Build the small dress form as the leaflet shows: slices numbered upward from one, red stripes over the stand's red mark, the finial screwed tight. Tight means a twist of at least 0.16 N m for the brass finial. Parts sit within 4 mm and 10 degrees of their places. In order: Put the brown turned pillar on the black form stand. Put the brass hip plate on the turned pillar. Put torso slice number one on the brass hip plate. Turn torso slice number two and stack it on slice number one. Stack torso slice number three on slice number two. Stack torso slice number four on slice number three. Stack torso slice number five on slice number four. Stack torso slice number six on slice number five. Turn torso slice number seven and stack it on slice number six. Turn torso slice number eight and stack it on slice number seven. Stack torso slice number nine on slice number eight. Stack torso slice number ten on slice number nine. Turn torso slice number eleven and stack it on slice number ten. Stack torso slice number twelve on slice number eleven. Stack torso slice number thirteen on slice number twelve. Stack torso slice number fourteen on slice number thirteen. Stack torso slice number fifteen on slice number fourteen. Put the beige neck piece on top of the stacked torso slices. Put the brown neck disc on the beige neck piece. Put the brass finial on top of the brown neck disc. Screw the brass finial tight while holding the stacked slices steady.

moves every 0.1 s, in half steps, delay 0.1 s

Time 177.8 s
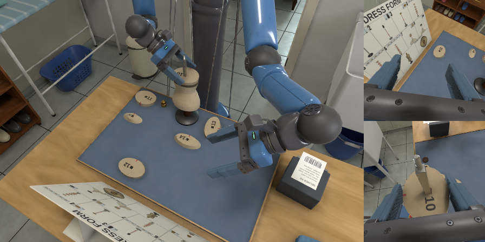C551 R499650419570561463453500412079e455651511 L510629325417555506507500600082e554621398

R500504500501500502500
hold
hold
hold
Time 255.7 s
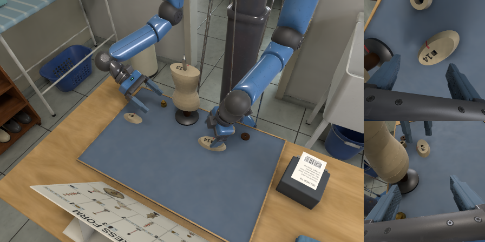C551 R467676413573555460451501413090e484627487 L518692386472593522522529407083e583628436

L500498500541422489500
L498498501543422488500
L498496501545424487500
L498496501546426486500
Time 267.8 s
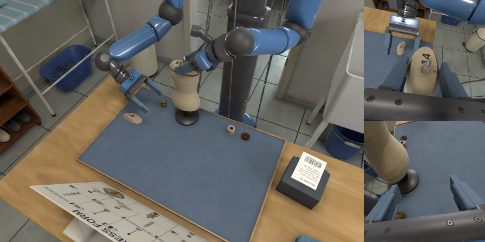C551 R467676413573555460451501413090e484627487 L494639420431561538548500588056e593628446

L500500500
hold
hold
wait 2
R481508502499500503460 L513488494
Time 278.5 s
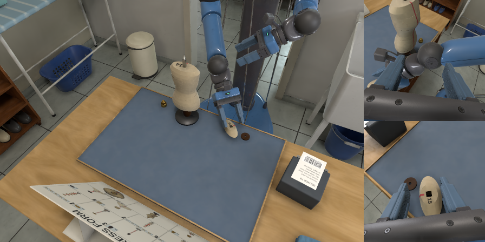C551 R540692396523562425404501472056e523622513 L543642434416554506507500600070e620628503

R499516498
R500528500
R500524500
R500514500
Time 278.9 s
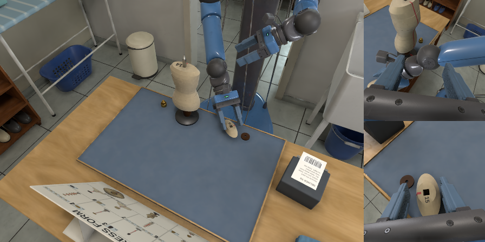C551 R540697396523562425404501472056e523621510 L543642434416554506507500600070e620628503

R500506500
hold
hold
R500500500501500502482
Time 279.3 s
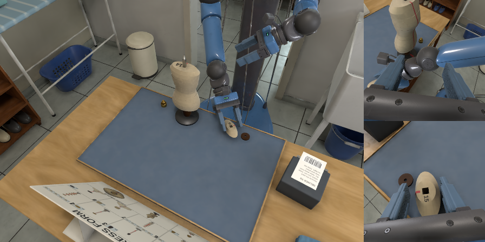C551 R540698396523562425404501472056e523621508 L543642434416554506507500600070e620628503

hold
R500500500500500500500
hold
hold
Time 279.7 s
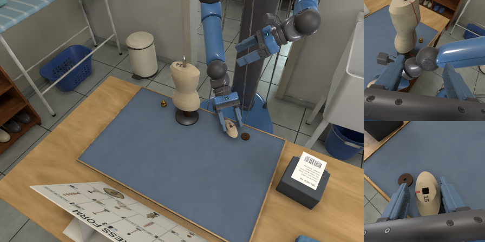C551 R540698396522562425404500472049e523621508 L543642434416554506507500600070e620628503

hold
hold
R501498502500500500492
hold
hold
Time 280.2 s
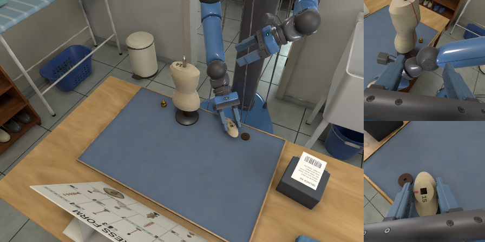C551 R540698396522562425404500472043e523621509 L543642434416554506507500600070e620628503

hold
hold
hold
R499498498
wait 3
R500484500 L514500492
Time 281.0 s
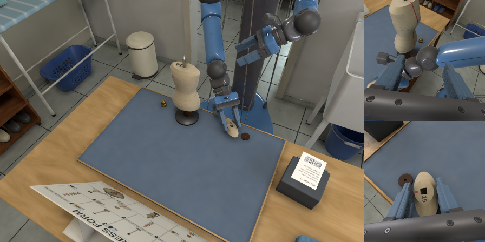C551 R540698395522562425404500472043e523621508 L543642434416554506507500600070e620628503

R503464501499496503500 L529500481
R513442510496486515500 L546498469
R521426517493474529500 L560498463
R518412516493470534500 L567500458
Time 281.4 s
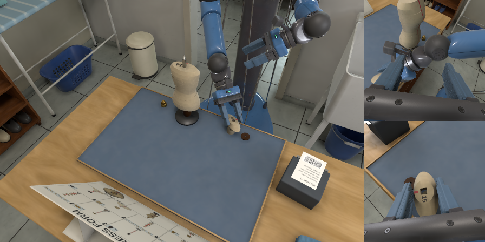C551 R542688397523562425407492465043e523623514 L550642429416554506507500600070e618628502

R509402511492472532500 L565500459
R498398505494476527500 L549500468
R487398499495480519500 L530500478
R475400498498484512500 L514500487
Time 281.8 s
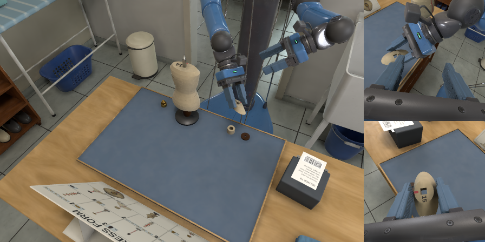C551 R543667399523564427419470449043e523625522 L563642421416554506507500600070e616628496

R470402500502486504500
R463404501504486498500
R457406501507486495500
R450412504509484490500
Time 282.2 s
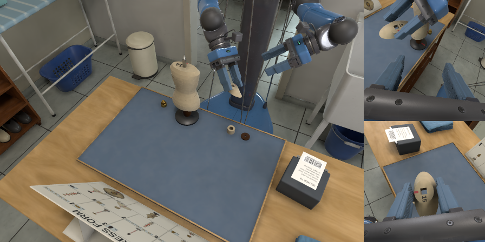C551 R535646399529565430426469440043e521625519 L564642420416554506507500600070e616628494

R443420509510480487500
R434428518511478486500
R426436526513476484500
R421450534512476482500
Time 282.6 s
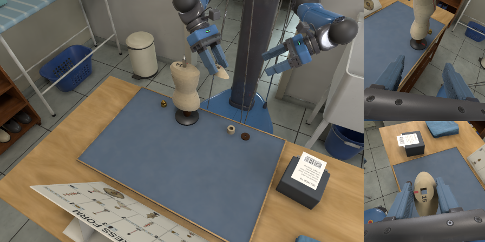C551 R522629403545567441433481428043e514621511 L564642420416554506507500600070e616628494

R417462540512474482500
R416476547512474482500
R421490549510476483500
R441506541505482487500
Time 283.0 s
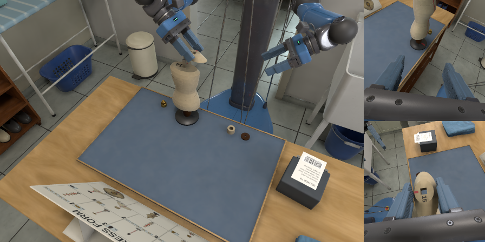C551 R504622412563564456446496416043e502616504 L564642420416554506507500600070e616628494

R464512527503488492500
R483508512
R497502503
hold
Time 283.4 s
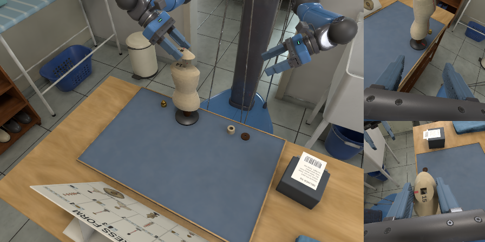C551 R497624417569562462452500412043e496614503 L564642420416554506507500600070e616628494

hold
R504502500
R507506501501498497500
R507512501
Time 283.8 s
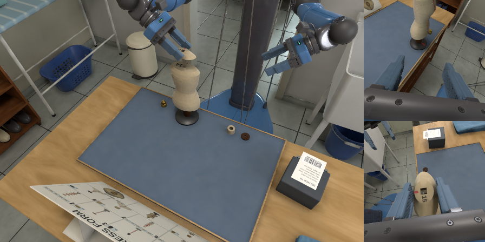C551 R498625417569562462452500412043e496614504 L564642420416554506507500600070e616628494

R504516500500498500500
R503522501
R501526502
R500530500
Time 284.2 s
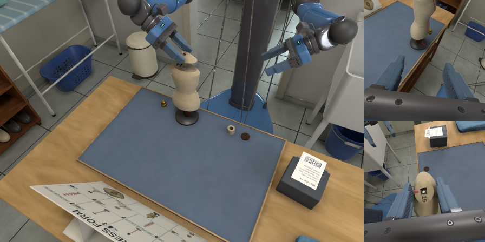C551 R499629417570561464453501411043e497615504 L564642420416554506507500600070e616628494

R500530500
R500528500
R500522500500500500514
R500512500
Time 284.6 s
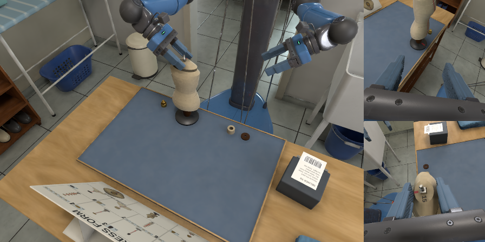C551 R499635417570561464453501412043e498616505 L564642420416554506507500600070e616628494

hold
hold
hold
hold
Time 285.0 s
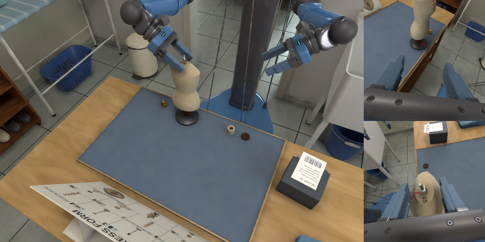C551 R499636417570561464453501412057e498616506 L564642420416554506507500600070e616628494

hold
hold
R488488507 L492512491500498500472
R472476516 L482526477501498502500
R456466524 L469542463501498502500
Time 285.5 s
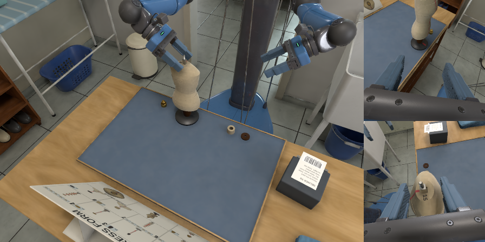C551 R497634418570561464453501412057e498616506 L563644418416554505506500600070e616628494

R447466528 L460556452500496500500
R444488531498500496500 L456566449502494499500
R446512532498500494500 L453570453501494497500
R453538533497502493500 L454572459500494496500
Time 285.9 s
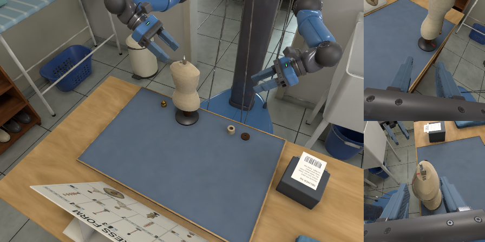C551 R485630425571560463453500412057e492615507 L554657408416554504504498600042e615628486

R461554535496502491500 L456576464498494496500
R472550530497502493500 L456578469498494494500
R482534519497502497500 L456580473499494492500
R492518508 L460582478498496490500
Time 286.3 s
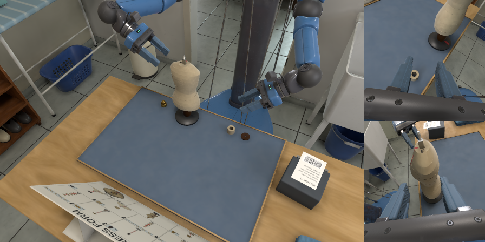C551 R478640431574555460452501412057e490616511 L543673401418557501500499600042e612627478

R499506503500500500500 L468580486496496491500
R500500500 L479564492498498494500
L490544498
L497520499499498498500
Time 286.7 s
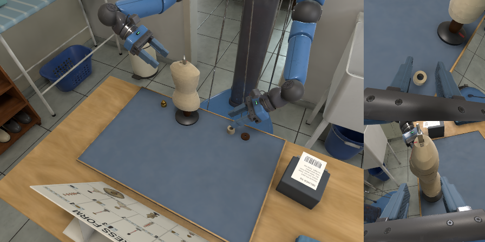C551 R477642432574554460452501412057e490616512 L537689398421561499499500600042e608625470

hold
L501500502499500498500
hold
L500502500
